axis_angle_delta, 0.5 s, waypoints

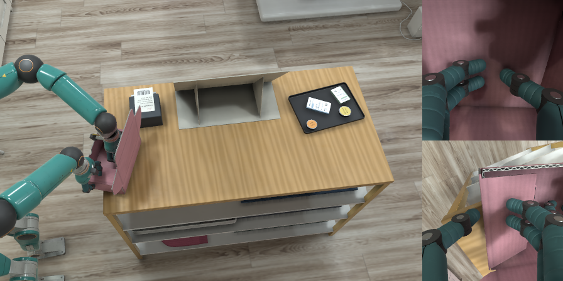R 489 73 898, 5 11 -99, 33 94 12, 31, tips 0 -24 146, 12 24 147, -12 24 147. L 570 193 837, -1 0 -100, 35 94 0, 17, tips 0 17 143, 12 -16 145, -12 -17 144. Base. Camera 804 -520 2203, 8 46 -88, 99 -16 1

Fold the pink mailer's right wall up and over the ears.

right position: -0.5 -0.5 -1.7; rotation: -0.90 0.39 0.20 2.4; gripper: 3.0; thumb: 0.0 0.0 0.0; index: 0.0 -0.1 0.0; middle: 0.0 -0.1 -0.1
left position: -0.1 0.1 -1.2; rotation: 0.19 0.98 0.07 0.6; gripper: 2.4; thumb: 0.0 0.3 0.2; index: 0.0 -0.5 0.2; middle: 0.0 -0.2 0.1
base: 0.0 0.0 0.0
